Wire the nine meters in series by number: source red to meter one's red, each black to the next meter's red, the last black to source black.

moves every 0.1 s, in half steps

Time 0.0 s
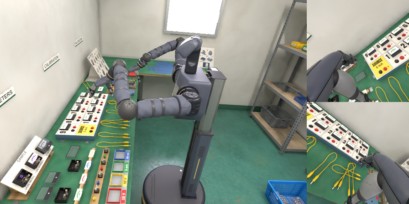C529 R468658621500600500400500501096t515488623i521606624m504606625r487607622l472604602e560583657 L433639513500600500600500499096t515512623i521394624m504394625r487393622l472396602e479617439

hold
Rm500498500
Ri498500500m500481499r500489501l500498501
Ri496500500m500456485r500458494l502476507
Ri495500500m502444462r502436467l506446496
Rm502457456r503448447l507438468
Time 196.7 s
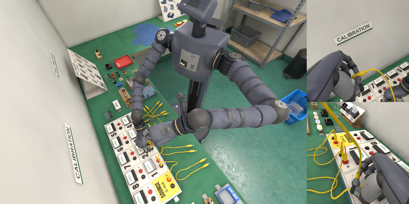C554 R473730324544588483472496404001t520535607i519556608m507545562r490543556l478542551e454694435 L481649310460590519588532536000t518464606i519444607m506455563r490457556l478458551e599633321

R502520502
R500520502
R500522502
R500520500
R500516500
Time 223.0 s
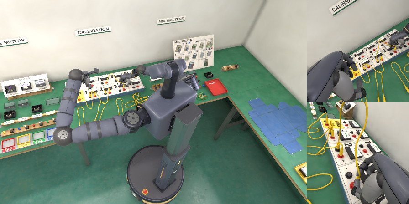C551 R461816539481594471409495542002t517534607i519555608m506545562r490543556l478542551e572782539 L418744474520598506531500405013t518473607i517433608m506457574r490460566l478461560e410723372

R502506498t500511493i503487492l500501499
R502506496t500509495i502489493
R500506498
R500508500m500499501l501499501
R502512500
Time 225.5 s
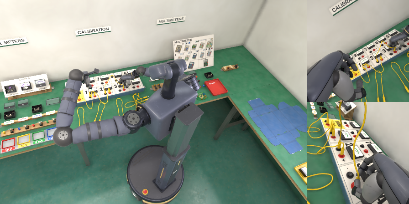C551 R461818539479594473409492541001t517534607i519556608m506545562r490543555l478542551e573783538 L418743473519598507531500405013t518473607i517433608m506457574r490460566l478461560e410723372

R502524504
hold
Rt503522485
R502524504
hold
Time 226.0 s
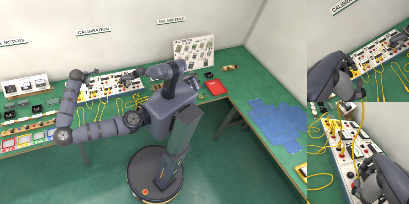C551 R461818538479594473409491541001t518534607i519556608m506545562r490543555l478542551e573784538 L418743473519598507531500405013t518473607i517433608m506457574r490460566l478461560e410723371

R502524504
R498512504t502518489i503483489
R500502502r500500501
R502498498t503519488i504483488
Rt503521486i504481485
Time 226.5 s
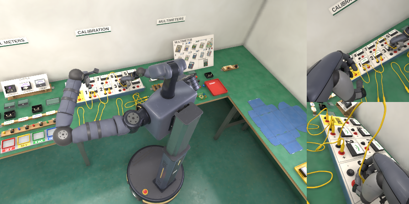C551 R461822539480594473409493541000t518539605i520549606m506545562r490543556l478542551e573784538 L418743474520598506531500405013t518473607i517433608m506457574r490460566l478461560e410723372

hold
Rt503522485
hold
hold
Ri505480483
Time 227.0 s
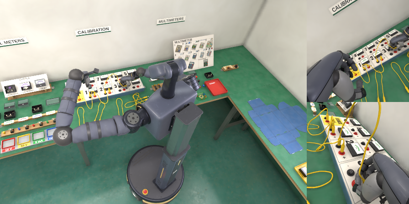C551 R461822539480594473409493541000t518540606i520549607m506545562r490543556l478542551e573784538 L418744474520598506531500405013t518473607i517433608m506457574r490460566l478461560e410723372

Rt503521485i504481484r500500499
Rt502517489i503484488
Rt502513493i503488492m500501499l500501499
Rt501511494i502490493
R500498500t501507498i501494497m500500501r500500501l500500501
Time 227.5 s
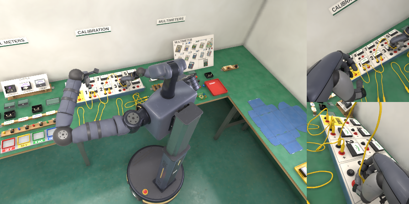C551 R461821539480594473409493541000t518540606i519549607m506546562r490543555l478542550e573784538 L418744474520598506531500405013t518473607i517433608m506457574r490460566l478461560e410723372

R500496500t500493508i498511510m500499505r500500503l501498504
R500494500t498471516i496530515m500498509r500499506l501497507
Rt498470514i496538514m500499507r500498505l501498507
R500494500t498473508i498530507m500500506r500499504l500499505
R500490500t499486502m500500505l500499503
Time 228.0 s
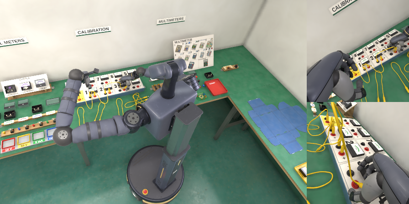C551 R461821539480594473409493541033t516514622i515581623m506544570r490542561l479539557e573784538 L418744474520598506531500405013t518473607i517433608m506457574r490460566l478461560e410723372

R500488500i500504500r500500502l500500502
R500488500t500497501i500501501r500500502
R500490500t500497501i500502501r500500502
hold
R502496502r500499501
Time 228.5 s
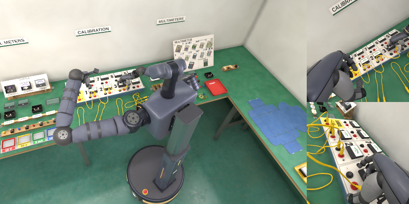C551 R461818539480594473409493541050t515503624i515591625m506544574r490542565l478539560e573783538 L418744474520598506531500405013t518473607i517433608m506457574r490460566l478461560e410723372

R502490504r500499501
R504478508
R507466512i500499500
R507452516t501505496i500491489
R509438520t501511489i501487483r500500501
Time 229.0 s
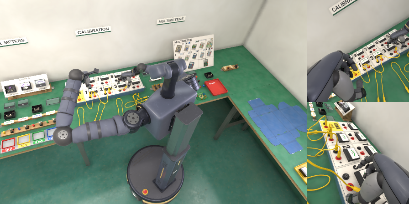C551 R462812541480594473409493541050t515502624i515590625m506544574r490541565l478539560e573780541 L418744474520598506531500405013t518473607i517433608m506457574r490460566l478461560e410723372

R509426522t501512483i501489484
R509420522t500510486i501491492
R509430518t500510492i501490498
R507448514t500510497i500494499
R504472508t500505499i500495499
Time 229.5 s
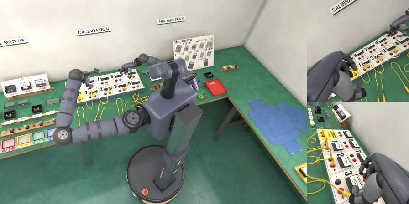C551 R464793546480594473409493541020t517521607i517570608m506544574r490541566l478539560e573773545 L418744474520598506531500405013t518473607i517433608m506457574r490460566l478461560e410723372

Ri500497500
hold
R500500500t500501500
Rt501504500
Rt501504499i501496498m500500499r500500499l501500499 B500500495
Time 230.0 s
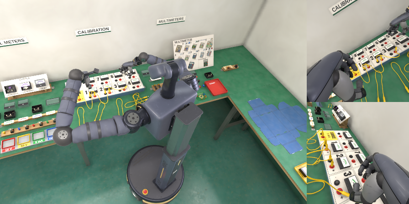C551 R465791547480594473409493541015t517525606i517567608m506544574r490541566l478539560e573772546 L418744474520598506531500405013t518473607i517433608m506457574r490460566l478461560e410723372

Rt501502500i500500499m499500500r500499500l501500500 B500500481
Rt500503499i500496498m500500499r500500499l500500499 B500500463
R504500504t500500501i500502501m500500501r500500501l500499500 L504500504 B500500447
L504500506 B500500437
R504500502 B500500433
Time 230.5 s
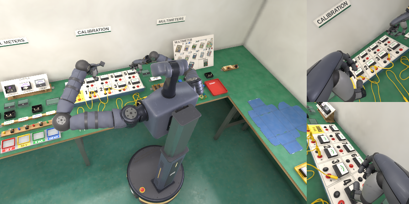C551 R487791558476594476417493556013t517527606i518567607m506543574r490540567l479539559e590772540 L428744494520598503514500401013t518473607i517433608m506457574r490460566l478461560e403723391

B500500437
Rr500500499 B500500446
B500500460
R498500498 B500500478
hold
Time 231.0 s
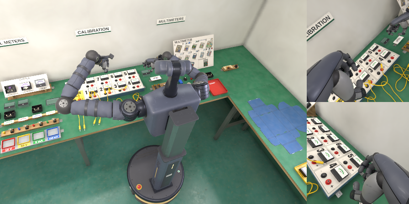C551 R508791565472594480427493568013t517527607i518567608m506544575r490540566l479538559e610772529 L440744510520598500499500400013t518473607i517433608m506457574r490460566l478461560e400723416

R496500498l500501500 L496500496
R496500498
hold
hold
hold
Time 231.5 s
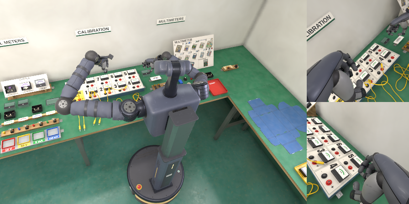C551 R507792564473594480426493567013t517527607i518567608m506544575r490540566l479539559e609772530 L440744509521598500500500400013t518473607i517433608m506457574r490460566l478461560e400723415

L504504504500506500500t500498499i500502499
L507510510500512502500t500495498i501505498m500500498r500500498l501499498
L513518517500522504500t500498499i500502499m499500500r501500500l501500500
L519524525500530504500t500496499i500504499m500500498r500500498l501500498
L524528529498534504500t500502501i500498501m500500501r500500501l500500501
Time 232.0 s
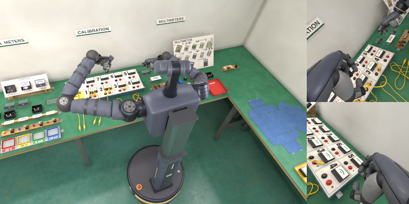C551 R507791564473594480426493567013t517527607i518567608m506544575r490540566l479539559e609772530 L442747513518598497485500401008t518470605i518436606m506457573r490460565l479461559e400724420

L524530531498536506500
L524530529500538506500
L524530529500538506500
L524530529500536506500
L526530529498536504500
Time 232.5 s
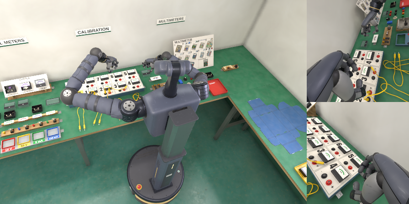C551 R507791564473594480426493567013t517527607i518567608m506544575r490540566l479539559e609772530 L449756521510599490450497414011t518472606i518434607m506457574r490460566l479461560e401725433

L526530529498538504500e511502551
L524530529500538506500
L524530529500536506500
L524530529500536506500
L526530529500538506500
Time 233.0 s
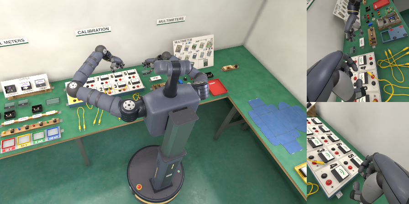C551 R507791564473594480426493567013t517527607i518567608m506544575r490540566l479539559e609772530 L454763528502599488426494433011t518472606i518434607m506457574r490460566l479461560e405727448

L524530529498538506500
L524530529498536506500
L526530529500536504500
L525532527500538504500
L523530527500538506500
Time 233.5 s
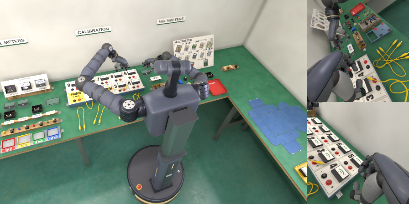C551 R507791564473594480426493567013t517527607i518567608m506544575r490540566l479539559e609772530 L461773536492599488407489466011t518472606i518434607m506457574r490460566l479461560e412731463

L524532529500536506500e537506554
L524536529498536506500e541508552
L521550525498534506500e538514544
L519568523500530506500
L517586521500528504500
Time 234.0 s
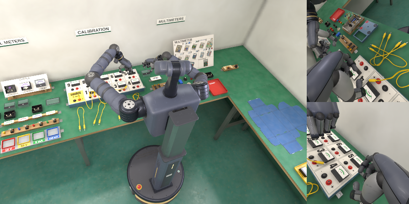C551 R507792564473594480426493567013t517527607i518567608m506544575r490540566l479539559e609772530 L466786544484598491401484496011t518472606i518434607m506457574r490460566l479461560e422735476

L517596517500526504500
L515600515500524504500
L513592515500520504500e539538526
L511570511500516502500e533526520
L508546508500510502500
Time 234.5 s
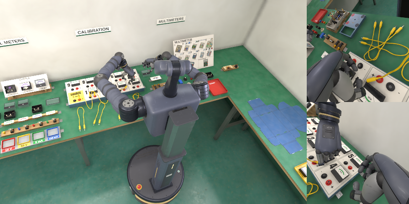C551 R507791565473594480426493567013t517527607i518567608m506544575r490540566l479539559e609772530 L469808547480598493403481514011t518472606i518434607m506457574r490460566l479461560e433746484

L504522504502506500500
L500508502502502500500
hold
hold
L498510498500502500500
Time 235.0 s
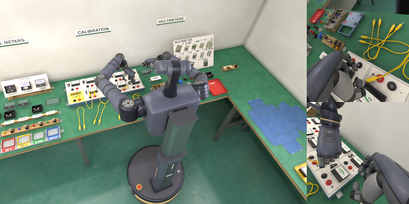C551 R507792564473594480426493567013t517527607i518567608m506544575r490540566l479539559e609772530 L470811548480598495403481516011t518472606i518434607m506457574r490460566l479461560e434747485

L494526494500506500500
L490542493500510500500
L488550493500512500500
L492544494
L494532496500504500500
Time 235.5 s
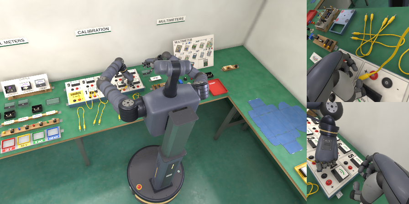C551 R507792564473594480426493567013t517527607i518567608m506544575r490540566l479539559e609772530 L468821547480598496405481523011t518472606i518434607m506457574r490460566l479461560e436753484

L494522498
L496518498
L498514498
L498510498
hold
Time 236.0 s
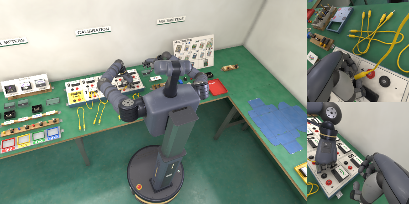C551 R507791564473594480426493567013t517527607i518567608m506544575r490540566l479539559e609772530 L466826546480598496405481524011t518472606i518434607m506457574r490460566l479461560e437755484

hold
L500502500t500496501i500504501
hold
Li500505500
Lt500497500i501506499
L500504500i501505500
